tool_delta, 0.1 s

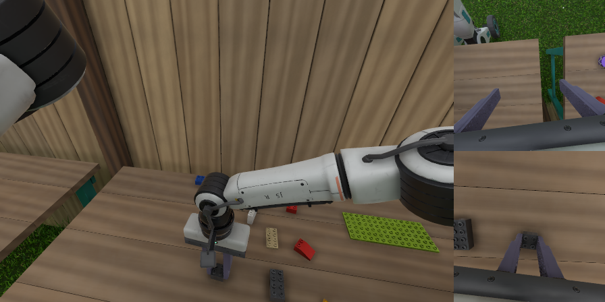R -21 532 272, 0 100 0, -97 0 26, 30. L -470 297 222, 0 100 0, -99 0 11, 128. Base. Camera 553, 0 56 83, 100 0 0

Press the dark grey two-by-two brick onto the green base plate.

R499498482500500501470 L500500500 B500500500
